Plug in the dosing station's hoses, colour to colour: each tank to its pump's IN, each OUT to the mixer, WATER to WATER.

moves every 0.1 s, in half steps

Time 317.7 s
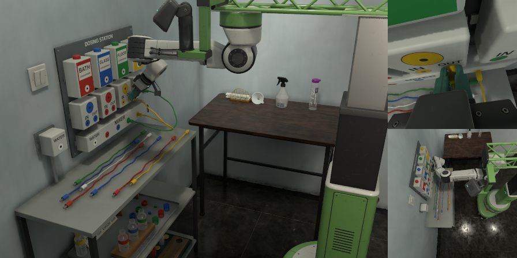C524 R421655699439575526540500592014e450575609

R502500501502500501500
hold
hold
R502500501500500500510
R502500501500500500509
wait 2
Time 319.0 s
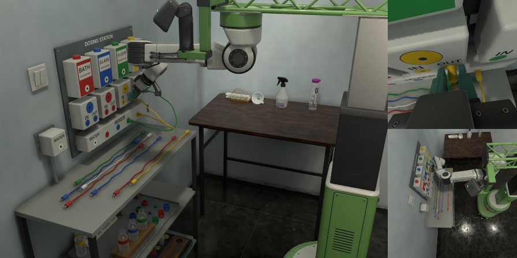C524 R422655699439574527540500592023e450581607

R500498500500500500512e500552480
R512488494e498530479
R525472486
R542460466500498500500
R553454442500496500500
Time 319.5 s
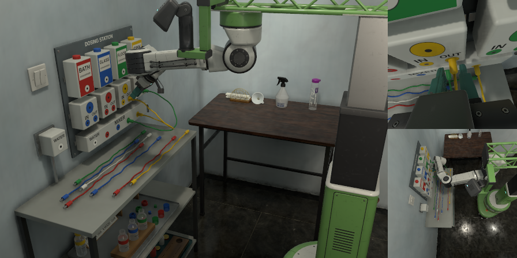C524 R427650696439574527539500592030e449585601

R556456422500492500500e488472447
R554464411500490500500e491472444
R551470401500488500500e492476438
R549472397500488500500e497480439
R540478396498486499500e498482437
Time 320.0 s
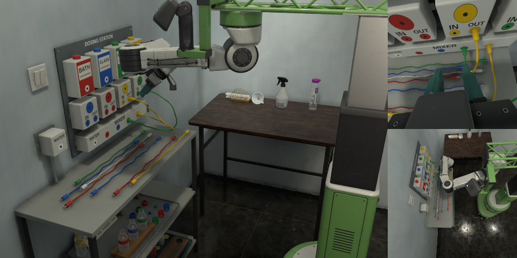C524 R441641672436574522532499595035e446579585

R529490390498484499500e499488428
R512502386498480499500e503492424
R496516384498478499500e509502418
R481530388497478500500e511512412
R468538394499476502500e515516413
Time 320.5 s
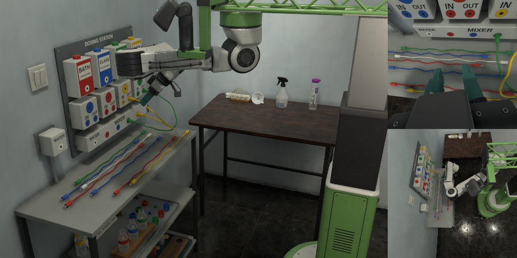C524 R443642646434574511517500599035e448578564

R462542399500476500500e524526411
R459544399500476500500e534548404
R459544399500476500500
R459546402500476500500
R452546409500474500500
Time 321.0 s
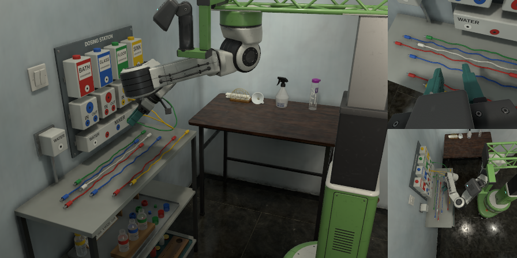C524 R431654616433574496493499600035e456587540

R442548417500472500500
R431552428498470499500
R421556442498468499500
R414556458500468500500
R409556472500468500500
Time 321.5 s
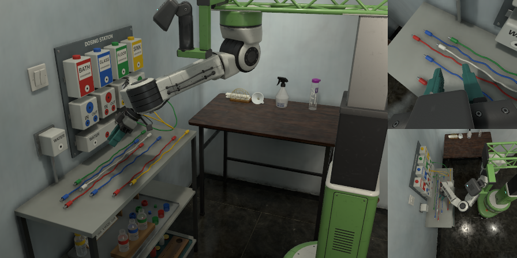C524 R412669598438575477465500594035e461597534

R408554481500468500500e483538552
R407554485500468500500e479532561
R408556488502470501500e480536569
R412562489500472503500e484542577
R428566488499478502500e489540573
